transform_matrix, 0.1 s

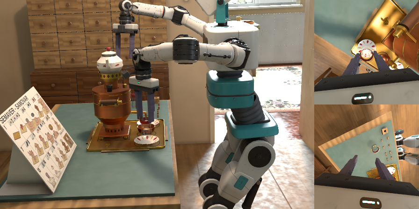R 532 -356 286, 7 12 -99, -86 50 0, 71. L 412 214 127, 0 0 -100, 71 -70 0, 55. Base. Camera 329 1913 675, 2 -96 -28, -100 -1 -4
right matrix: -0.499 -0.864 0.070 0.532 -0.855 0.504 0.120 -0.356 -0.139 0.000 -0.990 0.286; gripper: 0.071
left matrix: 0.704 0.711 0.002 0.412 0.711 -0.704 0.000 0.214 0.001 0.002 -1.000 0.127; gripper: 0.055
base: 0.000 0.000 0.000

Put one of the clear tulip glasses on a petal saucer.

right matrix: -0.500 -0.863 0.070 0.532 -0.855 0.504 0.120 -0.356 -0.139 0.000 -0.990 0.286
left matrix: 0.704 0.711 0.008 0.413 0.711 -0.704 0.000 0.215 0.006 0.006 -1.000 0.117; gripper: 0.049
